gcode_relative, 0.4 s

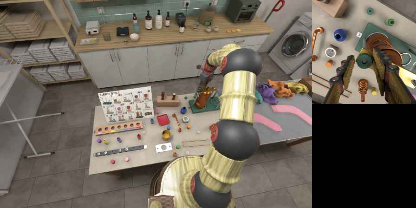R 691 -184 1085, -1 0 -100, 60 -80 -1, 38. Base. Camera 51 187 1895, 53 -2 -85, -3 -100 0

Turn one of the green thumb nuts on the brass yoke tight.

G91 G1 X-1.2 Y-0.1 Z0.9 A-0.1 B-0.3 C46.4 S38.0
